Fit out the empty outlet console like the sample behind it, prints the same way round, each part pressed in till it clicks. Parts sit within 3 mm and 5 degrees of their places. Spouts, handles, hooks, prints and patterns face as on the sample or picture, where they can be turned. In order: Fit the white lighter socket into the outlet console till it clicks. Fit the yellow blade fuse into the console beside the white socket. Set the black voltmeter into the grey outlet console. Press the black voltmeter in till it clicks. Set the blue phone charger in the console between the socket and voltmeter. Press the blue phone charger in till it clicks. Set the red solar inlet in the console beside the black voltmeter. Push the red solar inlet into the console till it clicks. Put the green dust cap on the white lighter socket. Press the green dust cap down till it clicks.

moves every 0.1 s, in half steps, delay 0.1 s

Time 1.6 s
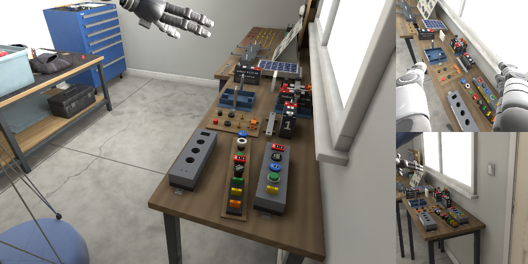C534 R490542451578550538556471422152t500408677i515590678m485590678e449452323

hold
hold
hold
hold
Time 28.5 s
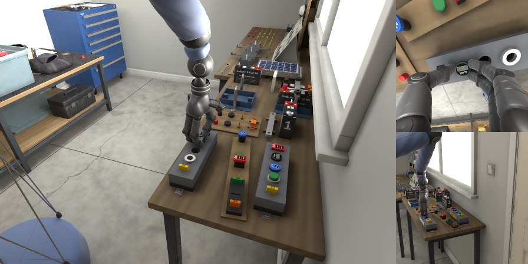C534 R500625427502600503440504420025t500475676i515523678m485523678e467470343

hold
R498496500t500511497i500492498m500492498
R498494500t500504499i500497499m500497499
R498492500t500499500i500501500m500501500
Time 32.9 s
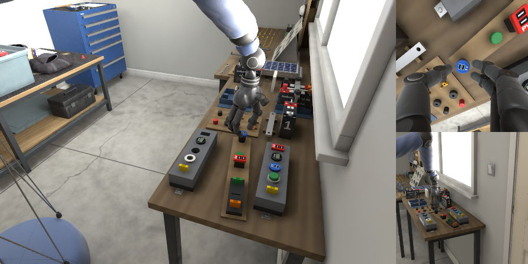C534 R541628445500600500418500442040t500468677i515530678m485530678e475477378

Rt500506498i500495499m500495499
R496500499t500501500i500499500m500499500
R496496499t500499500
Rt500498501
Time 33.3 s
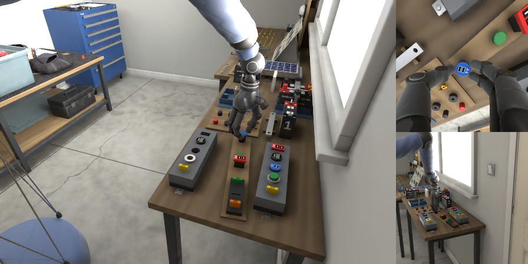C534 R541630445500600500418500442031t500473676i515526678m485526678e475479379

Rt500503500i500497500m500497500
Rt500504500i500496500m500496500
Rt500505500
Rt500499500i500496500m500501500
Rt500503499i500498499m500498499
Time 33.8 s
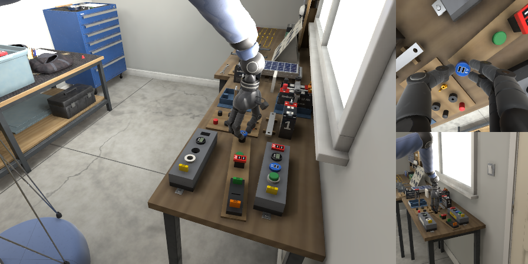C534 R541630445500600500418500442029t500474677i515524678m485525678e475479378

Rt500509497i500494498m500493498
Rt500514495i500492497m500490497
Rt500510497i500494498m500493498
R496494499t500510497i500493498m500492498
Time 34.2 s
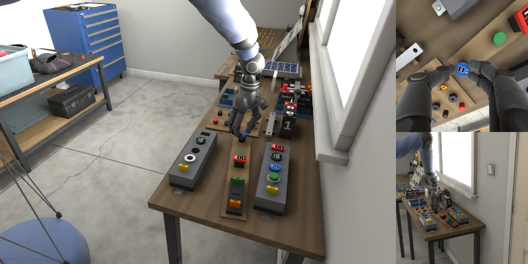C534 R541630444500600500418500442026t500475676i515523678m485524678e475479378

R496480499
R498462500
R496436499500504500500t500510497
R489418495500512500500i500492498m500491498e489474475
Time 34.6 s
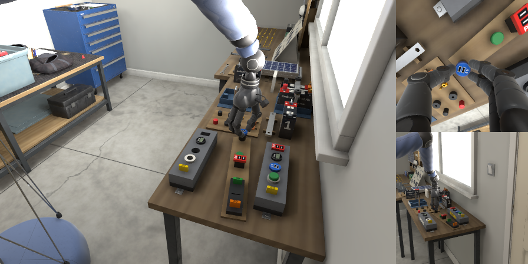C534 R541627444500600500418500442026t500475676i515523678m485524678e475477377

R468426480500522500500t500512496
R443444462500532500500t500513495i500491497m500489497
R427470450500538500500t500514495i500490497
R420490447500540502500m500488496
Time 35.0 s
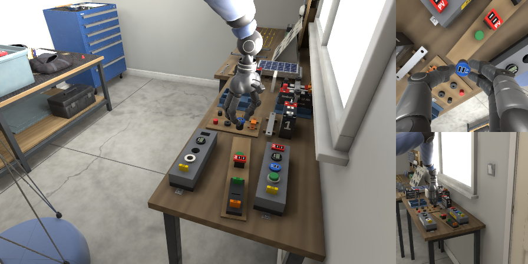C534 R537613441501600500412501453026t500475676i515523678m485524678e471470364

R418498446500540502500
R416498446498540501500
R417498444498540501500
R417498444500538502500
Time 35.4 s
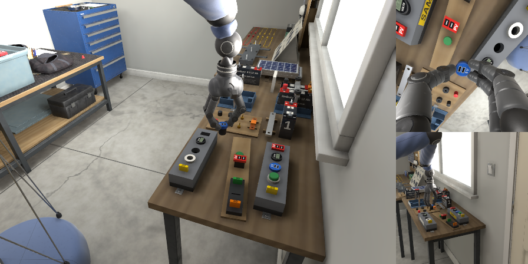C534 R518611428501600501401501485025t500476676i515523678m485524678e468473343

R417500444500534502500e481548412
R425506450499526504500e484550427
R447516465497516503500e493542457
R470524481498506501500e500526484
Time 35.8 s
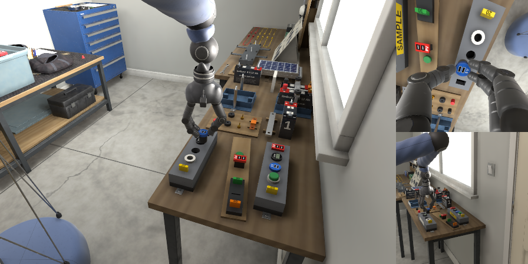C534 R503611417501600501400501508025t500476676i515522678m485524678e463482322

R487516493e502510499
hold
hold
hold
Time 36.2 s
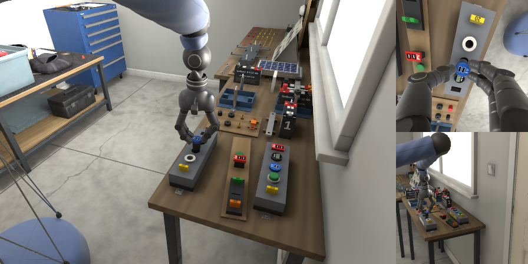C534 R497616414501600500401501513025t500476676i515522678m485524678e463485320

hold
R498498500
hold
hold
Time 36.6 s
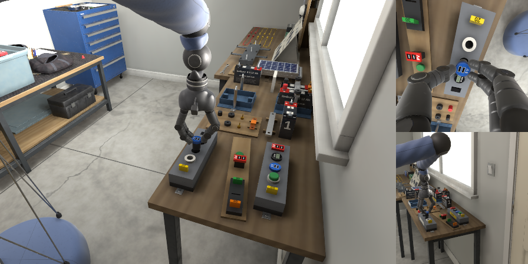C534 R497616413500600500401500513025t500476676i515522678m485524678e463485320

hold
R494504499500498498500
R490512500
R492520500502498499500
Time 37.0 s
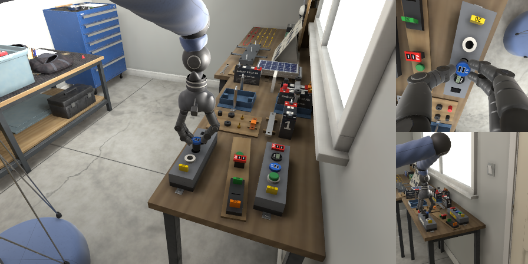C534 R497617413501600500401501512025t500476676i515522678m485524678e463485320

R496526501
R496530499
R498524500
R498514500
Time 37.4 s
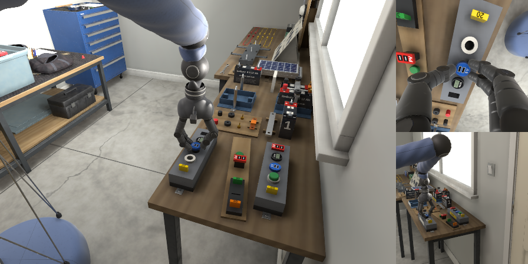C534 R496623414501600501401501511025t500476676i515522678m485524678e464488321

hold
hold
hold
R496494499t500510497i500492498m500491498
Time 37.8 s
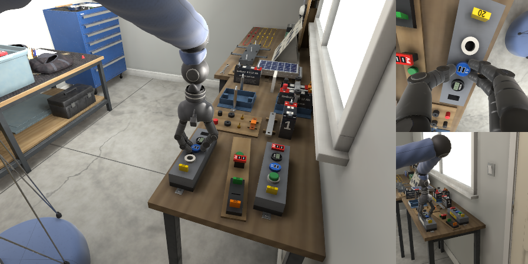C534 R497625414501600501401501511025t500476676i515522678m485524678e464488321

Rt500504499i500497499m500497499
R498494500t500499500i500501500m500501500
R498492500t500498500i500502500m500502500
R494480501t500497500i500503500m500503500
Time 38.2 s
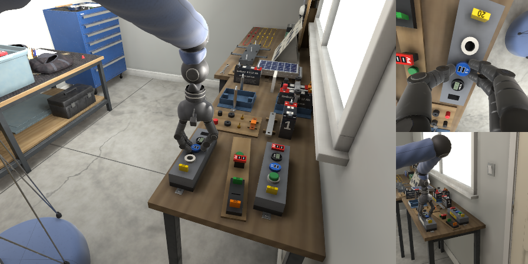C534 R496624413501600501401501511027t500475676i515523678m485525678e464488321

R487472501i500503500m500503500
R475480502498502501500t500498500i500503500
R464490506
R464498506t500499500i500502500
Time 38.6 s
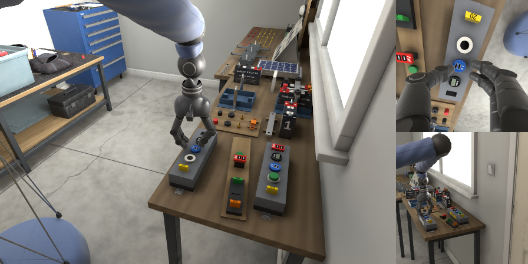C534 R493620414501600500401501512034t500472677i515527678m485528678e463487320

R470504503500502502500t500499500
R481510502
R492514500t500499500
R496518499
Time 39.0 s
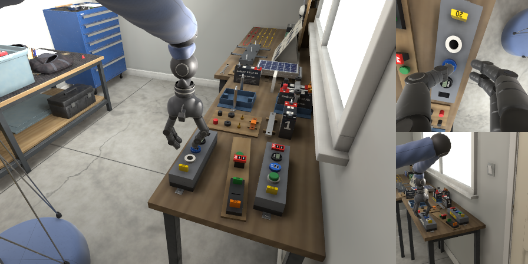C534 R488622415500600500401500513035t500471677i515528678m485528678e464487321

R494522499
R494528499
R495532497t500498502
R495532497
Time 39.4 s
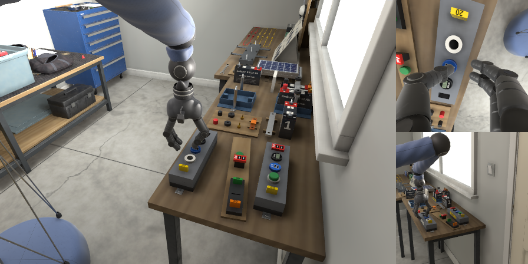C534 R488623415503600500401503513034t500472675i515528678m485528678e464487322

Rt500496504
hold
Rt500495505
R490526498t500494505
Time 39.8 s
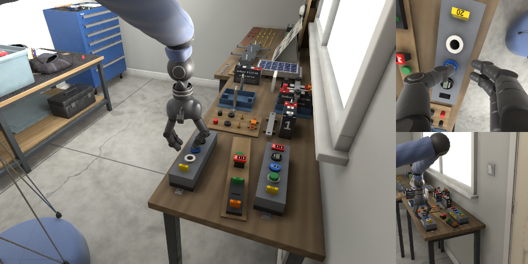C534 R489624415504600500401505514033t500473674i515528678m485528678e464487322

R490508498t500493505e500516492
R495486497t500488504i500505500m500505500e495514485
R513462495t500485503i500507500m500507500e492504482
R537444492t500490500i500506500
